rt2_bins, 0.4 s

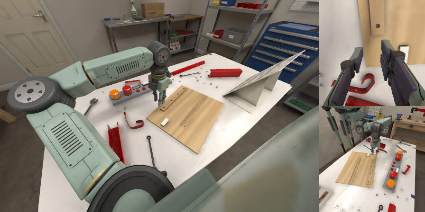R 587 -233 101, 1 0 -100, -95 -31 -1, 31. Base. Head -29 48. Camera 225 -38 506, 59 -32 -74, -48 -88 0

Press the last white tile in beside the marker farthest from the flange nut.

0 70 135 124 129 127 140 189 128 128 128 128 128
